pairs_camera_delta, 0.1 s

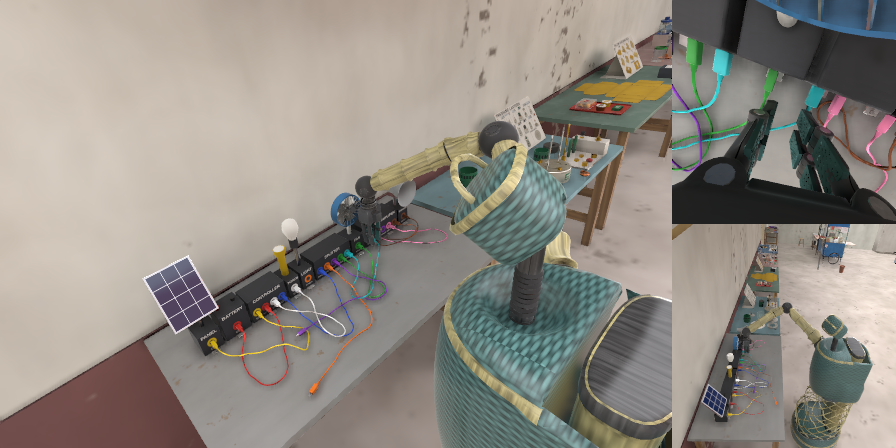R 149 54 1568, 14 84 53, 70 -46 54, 29. Base. Camera 976, -14 -84 -52

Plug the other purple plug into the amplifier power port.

position x=-35 y=+28 z=-41 rotation rx=-1.3 ry=-7.6 rz=-4.7 | base forward=+0 left=+0 turn_left=+0.0
